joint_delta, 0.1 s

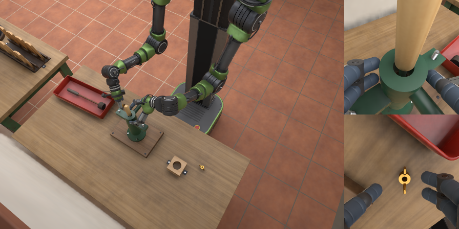R joints 12 2 102 -146 82 -56, 516 -248 864, 0 0 -100, -69 -73 0, 50, tips 0 -34 146, 12 33 147, -12 33 147. L joints -14 15 105 59 -90 60, 610 -56 1065, 61 -52 -60, -65 -76 1, 58, tips 0 39 145, 12 -35 146, -12 -37 146. Torso joints 672. Base. Camera 930 396 2101, -37 -25 -89, -54 84 -1

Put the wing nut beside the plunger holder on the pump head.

R500500501500500500501t500500500i500500500m500500500 L509494544506474528511t500504500i500492500m500495500 B500500500
